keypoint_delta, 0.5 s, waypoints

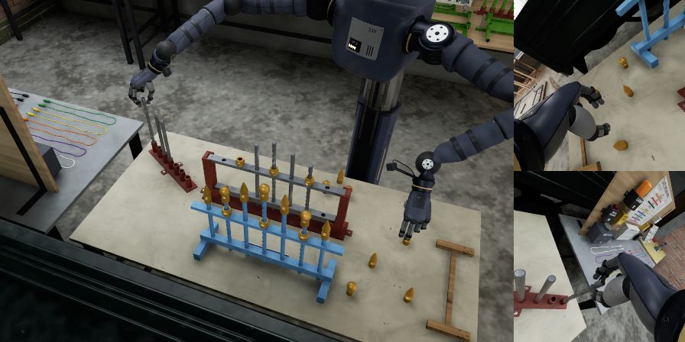R -447 989 1358, -8 100 -3, -94 -9 -32, 19, tips 15 31 124, 24 64 125, 7 64 125, -10 40 66, -21 39 59. L 456 1109 835, 0 100 0, 31 0 95, 40, tips 15 -19 124, 24 -74 125, 6 -74 125, -10 -40 66, -21 -39 59. Base. Camera 1252, -1 71 70, 100 1 0

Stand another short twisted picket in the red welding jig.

R500500500486498495514501505t500508500i500492500m500491500r500499499l500500500 L500500500t500500500i500501500m500501500r500500500l500500500 B500500500
